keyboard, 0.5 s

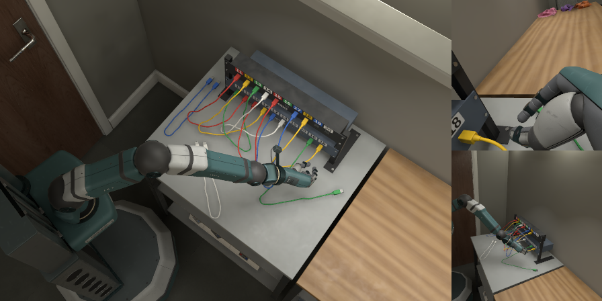R 267 1567 590, 51 58 63, 75 5 -66, 2, tips 15 34 124, 16 59 125, 6 43 74. Base. Camera 2480, -1 92 38, 100 1 0

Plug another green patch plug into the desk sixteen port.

> d56 f55 s51 e4 l4 x2 thumb 0 -1 1 index 0 3 1 middle 0 0 1
